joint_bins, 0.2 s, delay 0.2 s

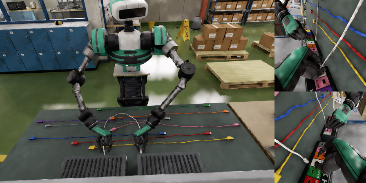R joints 37 38 -47 79 80 -34 -96, 602 -152 63, 70 0 -72, 1 100 0, 12, tips 15 28 124, 15 66 126, 6 44 74, -10 41 66, -21 39 59. L joints 62 33 -90 76 66 -13 -57, 598 47 48, 71 0 -70, 1 100 1, 0, tips 15 -36 124, 16 -58 126, 7 -44 65, -10 -42 58, -21 -41 52. Torso joints 337. Base. Camera 1079 38 795, -81 0 -59, 2 100 -3

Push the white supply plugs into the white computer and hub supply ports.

128 128 128 129 127 128 129 34 128 128 128 128 128 128 128 128 128 128 128 128 128 128 128 130 126 126 124 144 130 114 0 128 128 128 128 128 128 128 128 128 127 127 128 128 128 128 128 128 128 128
